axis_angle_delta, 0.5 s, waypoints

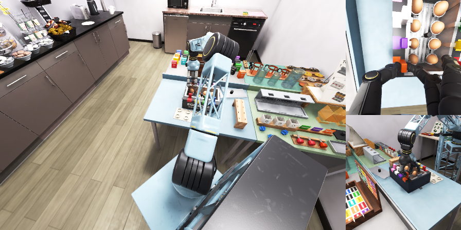R 608 -606 917, -17 0 -99, -58 81 10, 10, tips 0 -17 176, 30 103 173, 0 16 178, -30 95 176. Camera -1 153 1584, 48 -41 -77, -65 -76 0

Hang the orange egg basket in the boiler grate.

position: -0.2 0.2 2.6; rotation: 0.80 0.59 -0.03 0.1; gripper: 0.0; thumb: 0.0 1.5 -0.6; index: 0.0 -0.5 0.2; middle: 0.0 -2.4 -1.1; ring: 0.0 -0.1 0.0
